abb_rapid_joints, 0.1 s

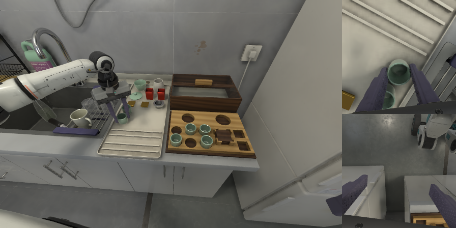R joints 6 109 19 135 121 -93 48, 270 -320 1000, 0 0 -100, 0 100 0, 128. L joints 78 53 -77 84 -98 92 -104, 517 344 838, 0 0 -100, -71 70 0, 45. Torso joints 300. Base. Camera 150 19 1273, 70 17 -69, 23 -97 0
T_ROB_R: MoveAbsJ [5.9,109.2,18.7,135.3,120.9,-92.7,48.3], vmax, fine, tool0;
T_ROB_R: g_MoveTo 128.0;
T_ROB_L: MoveAbsJ [77.8,53.2,-77.0,84.4,-97.7,92.3,-104.3], vmax, fine, tool0;
T_ROB_L: g_MoveTo 44.6;
Set_torso [300.0];
Set_base [0.0,0.0,0.0];

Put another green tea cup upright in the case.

T_ROB_L: MoveAbsJ [78.2,53.2,-76.8,84.5,-97.5,92.8,-104.3], vmax, fine, tool0;
T_ROB_L: g_MoveTo 34.6;
